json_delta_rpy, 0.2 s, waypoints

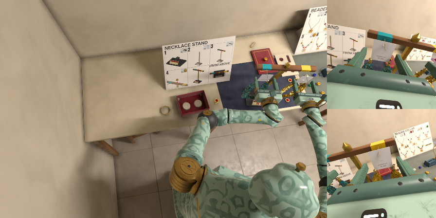R 690 -161 1129, 94 30 -15, 30 -95 -1, 80. L 632 21 1130, 93 31 -17, 32 -95 0, 80. Base. Camera -20 299 2109, 31 13 -94, 38 -93 0

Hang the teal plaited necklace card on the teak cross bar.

{"right": {"position": {"x": -24.8, "y": -8.2, "z": 5.2}}, "left": {"position": {"x": -23.9, "y": -8.0, "z": 4.7}}, "base": {"forward": 0.0, "left": -0.1, "turn_left": 0.0}}
